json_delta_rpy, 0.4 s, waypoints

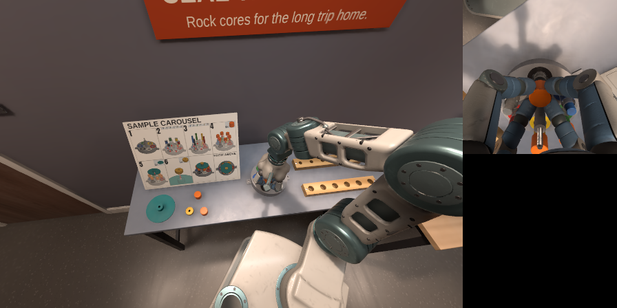R 339 230 90, 0 0 -100, 61 79 0, 22, tips 0 -21 156, 22 0 156, 0 20 157, -20 0 157. Base. Head 31 55. Camera 2 200 713, 49 29 -82, 51 -86 0

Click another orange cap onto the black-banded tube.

{"arm": {"position": {"x": -0.1, "y": -0.1, "z": 3.5}, "rotation": {"roll": 0.0, "pitch": 0.1, "yaw": 0.0}, "grip": 0.04, "thumb": {"thumb_x": 0.0, "thumb_y": 21.1, "thumb_z": -11.2}, "index": {"index_x": -32.8, "index_y": 0.0, "index_z": -20.8}, "middle": {"middle_x": 0.0, "middle_y": -34.7, "middle_z": -22.8}, "ring": {"ring_x": 33.9, "ring_y": 0.0, "ring_z": -21.9}}}
